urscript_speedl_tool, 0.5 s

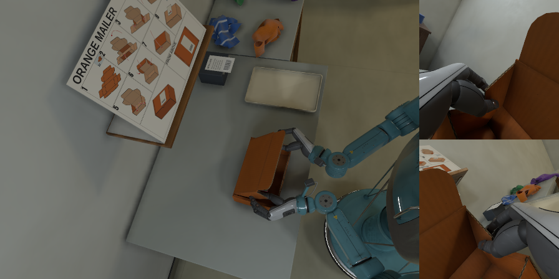R 36 1015 442, -98 21 1, -2 -13 99, 2, tips 17 38 124, 21 57 126, 3 53 126. L -41 1026 252, -80 20 57, 59 13 80, 0, tips 16 -41 124, 20 -55 125, 2 -51 125. Base. Camera 1906, -17 89 41, 98 18 0

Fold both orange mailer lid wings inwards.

speedl(in_tool([0.001, 0.021, -0.091, 0.20, -0.01, -0.13]), a=5) # right
rq_move(171) # right
set_thumb([-0.002, -0.031, 0.001]) # right
set_index([0.000, 0.032, -0.001]) # right
set_middle([0.001, 0.040, -0.001]) # right
speedl(in_tool([-0.004, -0.008, 0.000, 0.19, 0.04, -0.11]), a=5) # left
rq_move(255) # left
set_thumb([0.001, -0.001, -0.002]) # left
set_index([0.000, 0.000, 0.000]) # left
set_middle([0.000, -0.001, 0.002]) # left
set_base([0.000, 0.000, 0.000])
